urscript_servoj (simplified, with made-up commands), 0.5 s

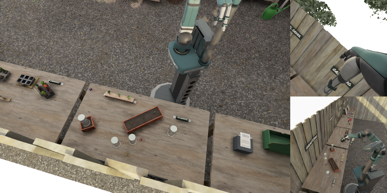R joints -71 -18 71 61 2, 175 376 900, 14 46 -88, 32 82 48, 72, tips 15 -12 123, 15 105 124, 6 43 75. Torso joints 818. Base. Camera 654 845 1376, -15 -43 -89, -96 29 2
servoj([-1.2314, -0.3103, 1.2409, 1.0661, 0.0424])
rq_move(65)
set_thumb([0.015, -0.012, 0.123])
set_index([0.015, 0.105, 0.124])
set_middle([0.006, 0.043, 0.075])
set_torso([0.818])
set_base([0.000, 0.000, 0.0000])

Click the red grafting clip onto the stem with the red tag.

servoj([-1.2327, -0.3106, 1.2408, 1.0665, 0.0426])
rq_move(66)
set_index([0.015, 0.106, 0.124])
set_base([0.011, 0.000, -0.0601])
